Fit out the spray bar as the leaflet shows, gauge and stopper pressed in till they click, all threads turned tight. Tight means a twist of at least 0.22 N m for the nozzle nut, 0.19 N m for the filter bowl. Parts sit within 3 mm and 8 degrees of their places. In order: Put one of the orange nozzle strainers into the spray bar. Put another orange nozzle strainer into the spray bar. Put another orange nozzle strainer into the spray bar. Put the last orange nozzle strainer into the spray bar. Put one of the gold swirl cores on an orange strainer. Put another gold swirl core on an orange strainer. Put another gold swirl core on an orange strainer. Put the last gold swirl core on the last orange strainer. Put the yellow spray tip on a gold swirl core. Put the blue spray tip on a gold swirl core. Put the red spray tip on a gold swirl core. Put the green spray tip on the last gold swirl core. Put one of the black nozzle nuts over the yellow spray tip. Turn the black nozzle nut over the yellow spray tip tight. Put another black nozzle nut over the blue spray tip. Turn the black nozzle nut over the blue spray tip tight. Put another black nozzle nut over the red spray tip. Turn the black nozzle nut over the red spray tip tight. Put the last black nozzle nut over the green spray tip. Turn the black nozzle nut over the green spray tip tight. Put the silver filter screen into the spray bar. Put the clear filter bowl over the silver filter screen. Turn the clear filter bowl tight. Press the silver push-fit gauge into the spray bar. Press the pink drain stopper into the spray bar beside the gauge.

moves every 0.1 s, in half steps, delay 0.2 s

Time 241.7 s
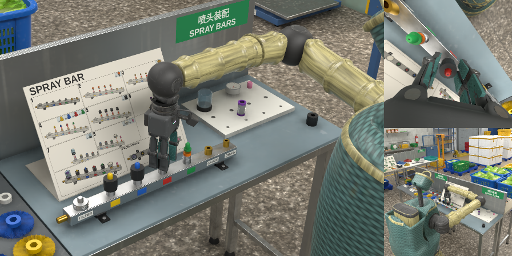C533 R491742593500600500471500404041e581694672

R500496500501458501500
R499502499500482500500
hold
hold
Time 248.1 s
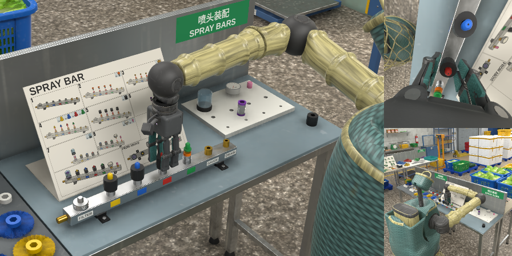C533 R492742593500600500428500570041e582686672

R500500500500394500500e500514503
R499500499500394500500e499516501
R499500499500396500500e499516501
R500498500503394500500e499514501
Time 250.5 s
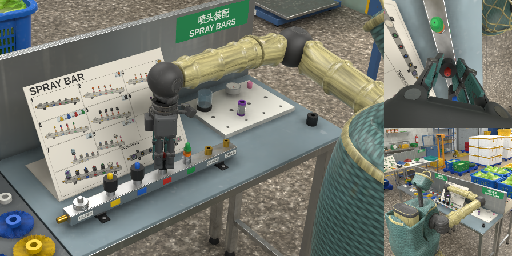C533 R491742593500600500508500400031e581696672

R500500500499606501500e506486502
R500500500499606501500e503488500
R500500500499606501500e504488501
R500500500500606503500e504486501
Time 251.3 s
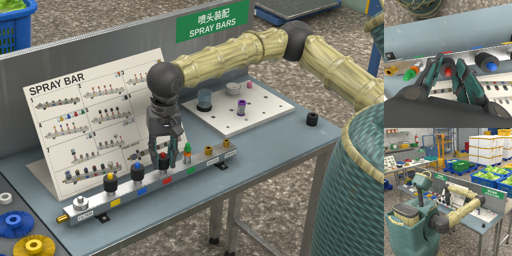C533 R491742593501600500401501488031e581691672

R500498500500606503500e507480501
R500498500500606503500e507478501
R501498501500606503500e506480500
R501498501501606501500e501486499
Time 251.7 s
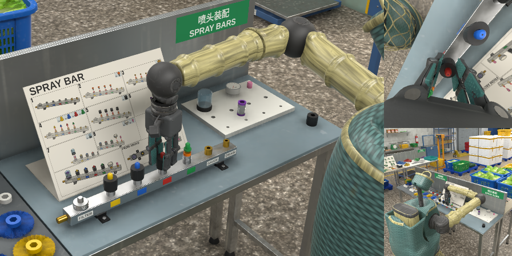C533 R491742593501600500422501562031e581688671

R501498499501606501500e501484499
R501498499501606501500e503476497
R501498499501606501500e503478497
R503498500501606501500e501480496
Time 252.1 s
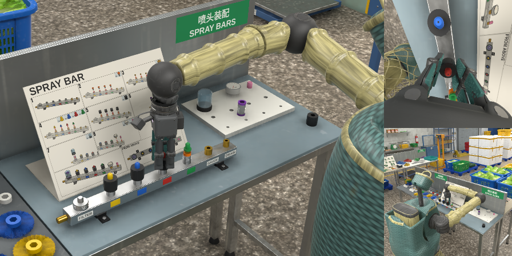C533 R491742593501600499489501599031e582684671

R503498500501606501500e502472494
R501498499501606501500e502472494
R501498499501606501500e501478496
R501498499501604501500
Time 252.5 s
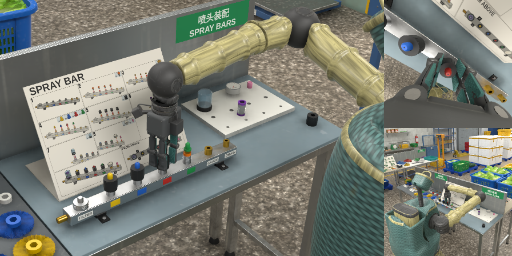C533 R491742593500600499563500578031e583680671

R501498499500608500500e502472494
R500498500500612500500e502476494
R500498500500602500500e502476494
R501498499500572500500
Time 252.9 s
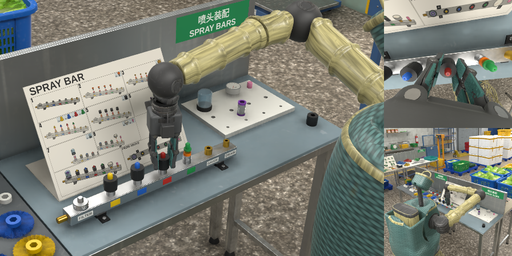C533 R491742593500600500599500515031e583675670

R500498500501536501500
R501498501500516500500
hold
hold
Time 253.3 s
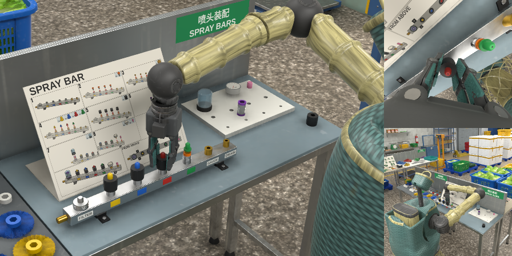C533 R491742593500600500596500473031e583671668

R501498501500506500521
hold
hold
hold
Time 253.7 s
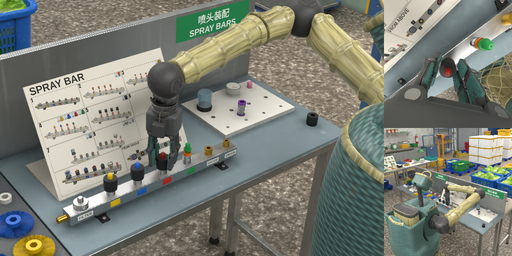C533 R492742593500600500596500471047e583670669

R499496499e499506501
R500488497
R501474499
R501454499e507476495
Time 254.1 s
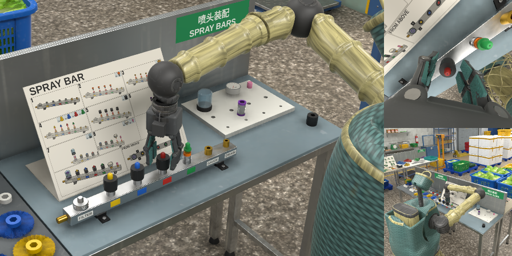C533 R492741593500600500596500470052e583671669

R507444504500498500500e514474499
R522446517500492500500e530480511
R543460533500486500500e551490527
R568480553500482500500e576500541
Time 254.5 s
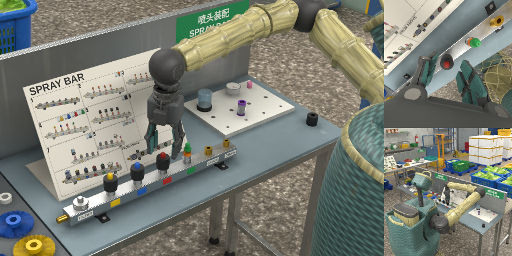C533 R493731593500600500596500472052e585666668

R583496563500480500500e592512550
R588508567500480500500e599522551
R588516567501480499500e603520546
R589518568500480497500e606522540
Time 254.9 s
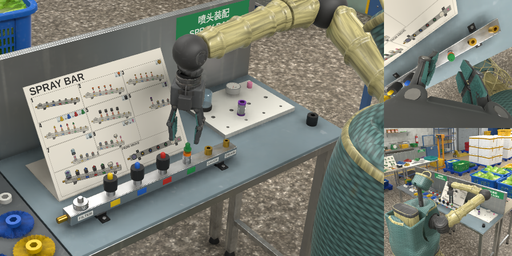C533 R508728605499600500599501485052e601666676

R588516567500478497500e609526537
R589516568501478499500e611528532
R588518567501478499500e611530526
R589518566500478497500e615532521
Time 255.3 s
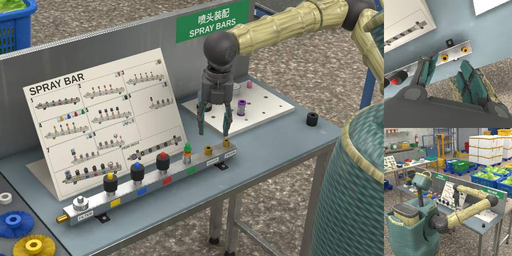C533 R527731619499600500600501501052e624671685

R589518565500478497500e616532514
R588516567501478499500e618532508
R588516567501480499500e619530501
R588516567501480499500e622530496
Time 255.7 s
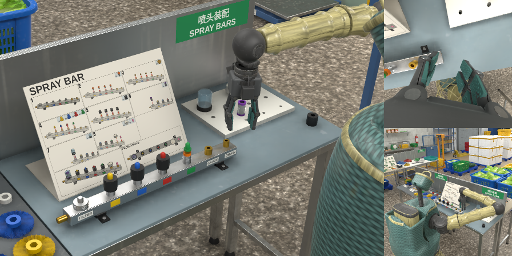C533 R546735634500600500599500517052e649678690

R588516567501478499500e617534489
R588516567501478499500e619534483
R588518567500478497500e616536477
R587516564500478497500
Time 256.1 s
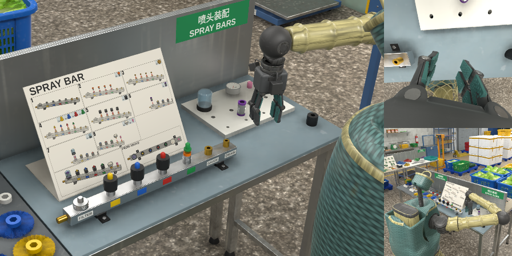C533 R565739648499600500595501533052e675685689

R586516566501478499500
R586516566501480499500
R587516564501480499500
R583516563501480499500
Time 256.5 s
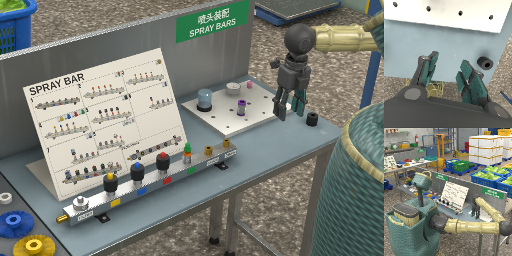C533 R584743662500600500588500548052e700693682

R573512557501482499500
R555508541501486499500
R534506525501492499500
R516504515501496499500
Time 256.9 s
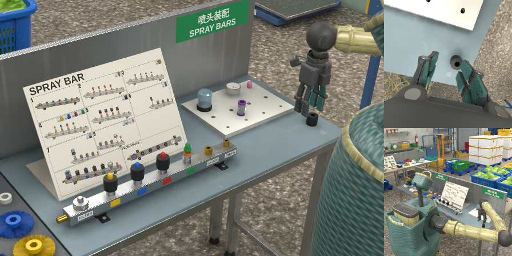C533 R601746675500600500580500560052e719699673

R505500507
hold
R499498499500500500500
hold
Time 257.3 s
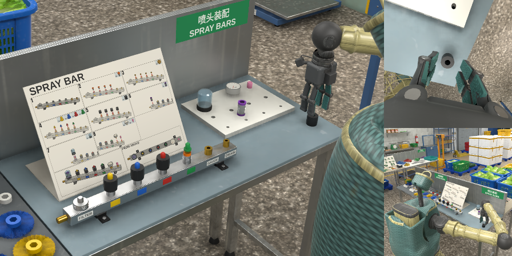C533 R605747678500600500578500562052e724700670

hold
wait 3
R498500496
hold
R499498499
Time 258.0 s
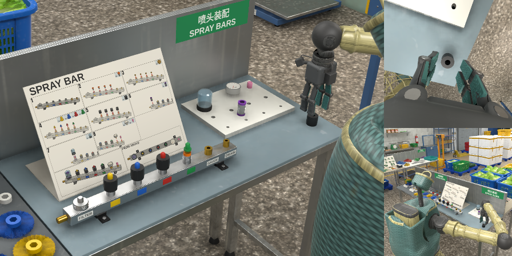C533 R605747678500600500578500562052e724700670

hold
R500500500
R500508500
R499516499
R499530499
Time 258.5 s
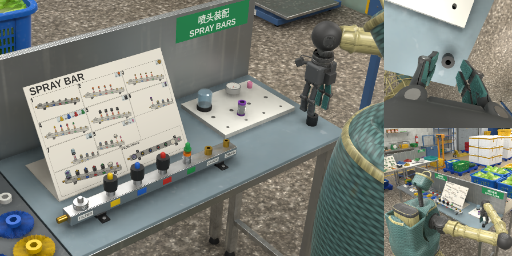C533 R605747678500600500578500562052e724700670

R500540500
R500538500
R500530500
R499520499
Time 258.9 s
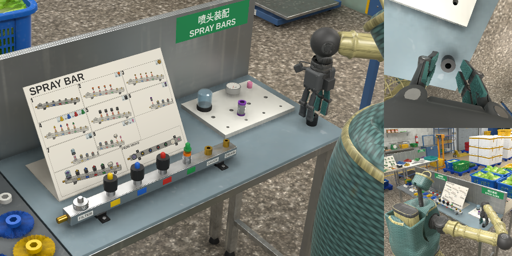C533 R605753678500600500578500562052e724701670

R499510499500500500472
hold
hold
hold
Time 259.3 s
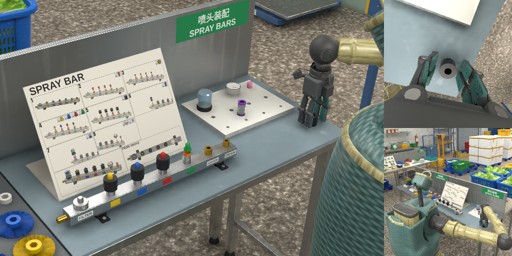C533 R605758678500600500578500562052e724702670

hold
R500496500
R499490499500498500500
R490480491500482500490
R476472479500462500500
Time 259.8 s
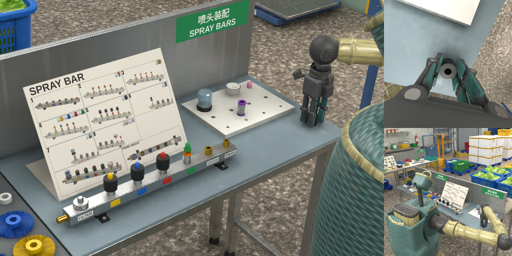C533 R605757678500600500578500562031e724702670

R454468462501446499500e455490530
R433466446500436500500
R420470437500434500500
R417470434500436500500
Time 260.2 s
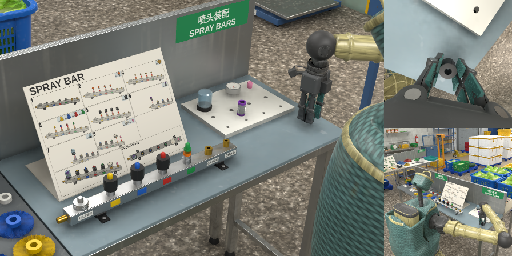C533 R599752674500600500561500579031e719700673

R417472431500432500500
R417474431500426500500e399476539
R417474431500424500500
R415476433500422500500
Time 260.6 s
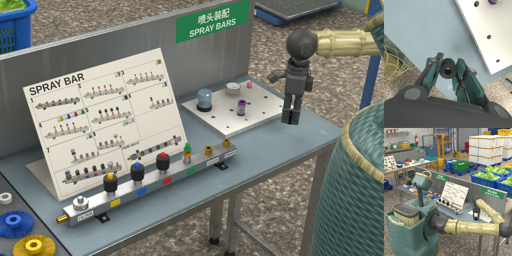C533 R582746660500600501515499599031e699693683

R415476433499422499500e388472524
R417474431497420500500e388480518
R417474431499420501500e386478511
R417474431500422500500e386478508
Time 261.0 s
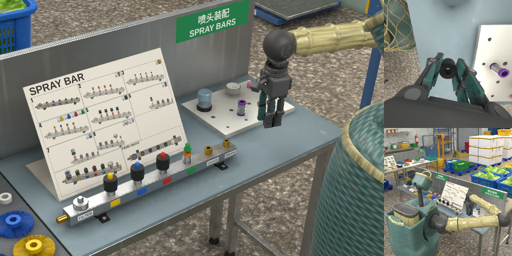C533 R564740646501600501458500591031e675687689

R417474431500422500500e384478501
R417476431500420500500e382482494
R418476433499420501500e385488489
R417476431499422501500e386490484
